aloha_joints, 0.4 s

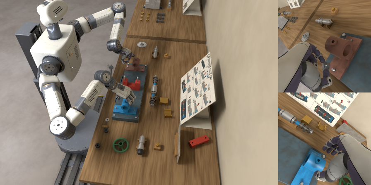R joints 65 59 -55 130 -123 88 -116, 487 -203 154, -1 8 -100, 100 1 -1, 59, tips 15 10 125, 21 84 125, 4 84 126, -12 84 121, -28 86 109. L joints 101 41 -108 131 70 -109 148, 425 203 97, 0 0 -100, -51 -86 0, 10, tips 18 -29 107, 18 -63 108, 6 -45 63, -10 -43 56, -22 -42 51. Torso joints 641. Base. Camera 689 -1043 1145, -9 67 -74, 99 14 0
[1.757, 0.707, -1.878, 2.294, 1.224, -1.898, 2.591, 0.11, 0.018, -0.029, 0.107, 0.018, -0.063, 0.108, 0.006, -0.045, 0.063, -0.010, -0.043, 0.056, -0.022, -0.042, 0.051, 1.133, 1.029, -0.966, 2.269, -2.147, 1.530, -2.033, 0.61, 0.015, 0.010, 0.125, 0.021, 0.084, 0.125, 0.004, 0.084, 0.126, -0.012, 0.084, 0.121, -0.028, 0.086, 0.109, 0.641, 0.000, 0.000, 0.000]

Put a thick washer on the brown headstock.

[1.752, 0.682, -1.965, 2.283, 1.184, -1.835, 2.632, 0.00, 0.018, -0.032, 0.104, 0.019, -0.057, 0.106, 0.006, -0.045, 0.062, -0.010, -0.043, 0.056, -0.021, -0.041, 0.051, 1.142, 1.028, -0.960, 2.269, -2.135, 1.538, -2.034, 0.61, 0.015, 0.010, 0.125, 0.022, 0.084, 0.126, 0.004, 0.084, 0.126, -0.013, 0.085, 0.122, -0.028, 0.087, 0.109, 0.636, 0.000, 0.000, 0.000]
